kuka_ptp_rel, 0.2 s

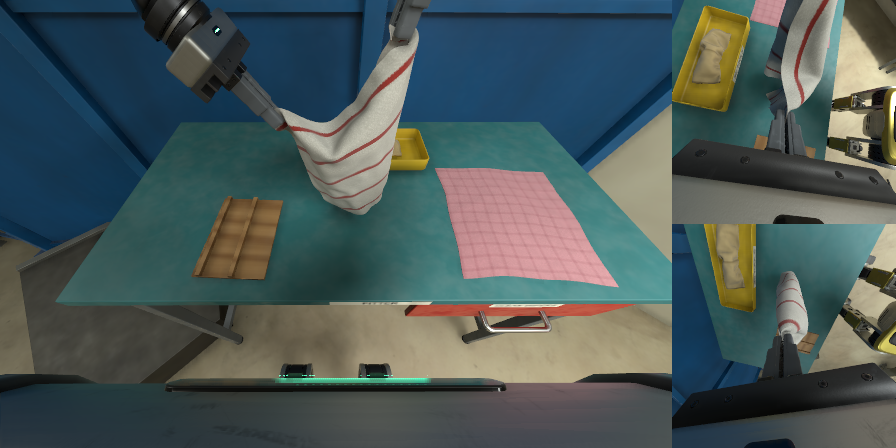R joints 111 29 -72 90 108 -102 135, 436 -75 1225, 12 22 -97, -91 -37 -20, 2. L joints 115 48 -105 102 -49 63 -43, 439 93 1115, 0 -58 -82, -100 -1 0, 2. Torso joints 436. Base. Head 0 55. Camera 112 0 1298, 57 0 -82, 0 -100 0

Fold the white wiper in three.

R: PTP_REL {A1 0.43, A2 3.41, A3 -1.09, A4 2.78, A5 1.56, A6 -0.66, A7 3.54}
R: GRIP(0.0)
L: PTP_REL {A1 4.71, A2 -3.61, A3 -0.47, A4 -0.70, A5 -0.99, A6 5.09, A7 4.70}
L: GRIP(0.0)
